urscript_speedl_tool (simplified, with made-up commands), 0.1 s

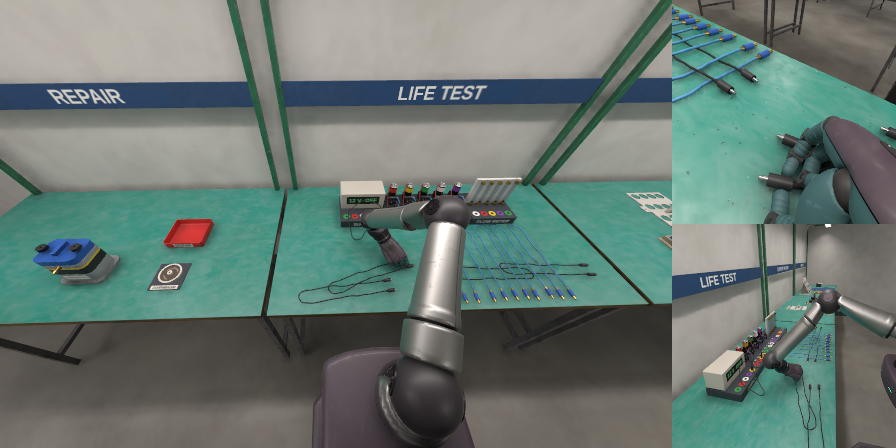R 279 788 521, 46 87 18, 37 0 -93, 6, tips 18 30 106, 18 59 108, 7 44 74, -10 41 66, -21 39 59. Base. Camera 784, 0 74 67, 100 0 0

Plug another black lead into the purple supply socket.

speedl(in_tool([0.000, 0.000, 0.000, 0.00, 0.00, 0.00]), a=5)
rq_move(241)
set_thumb([0.000, 0.000, 0.000])
set_index([0.000, 0.010, -0.010])
set_middle([0.000, 0.000, 0.000])
set_ring([0.000, 0.000, 0.000])
set_little([0.000, 0.000, 0.000])
set_base([0.000, 0.000, 0.00])
